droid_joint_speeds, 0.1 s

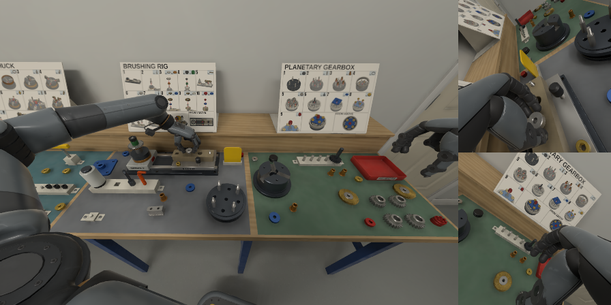R joints 83 117 -68 130 99 -58 28, 500 -339 1144, 0 0 -100, 99 17 0, 62, tips 17 7 124, 27 86 125, 6 86 125, -13 40 67. L joints 66 86 -70 95 126 -56 -54, 578 328 955, -1 0 -100, -42 91 1, 27, tips 17 -25 124, 25 -68 124, 6 -70 124, -13 -42 57. Torso joints 638. Base. Head 15 42. Camera 130 23 1400, 72 19 -67, 26 -97 0

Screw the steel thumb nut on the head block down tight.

[0.01, 0.01, 0.01, 0.02, -0.01, -0.01, 0.02, 0.35, 0.000, 0.000, 0.000, 0.000, 0.000, 0.000, 0.000, 0.000, 0.000, 0.000, 0.000, 0.000, 0.09, 0.42, -0.41, 0.88, -1.43, 0.99, 2.46, 0.64, 0.000, 0.000, 0.000, 0.000, 0.000, 0.000, 0.000, 0.000, 0.000, 0.000, 0.006, 0.018, 0.001, 0.000, 0.000, 0.00, 0.00, 0.00]
